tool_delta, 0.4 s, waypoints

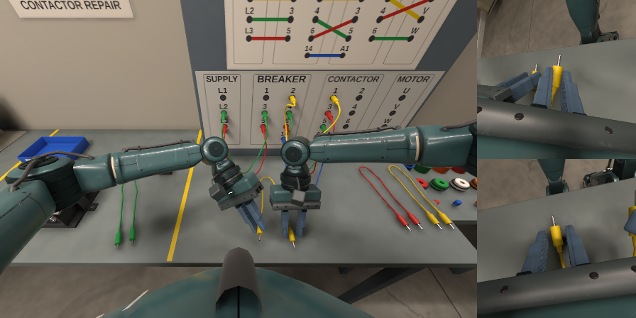R 136 471 223, 2 87 -50, -100 0 -3, 26. L 47 439 224, 51 65 -56, -74 67 10, 12. Base. Head 0 44. Camera 496, 0 69 72, 100 0 0

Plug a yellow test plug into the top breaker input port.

R495499511500500500500 L500500501500500500488 B500500500
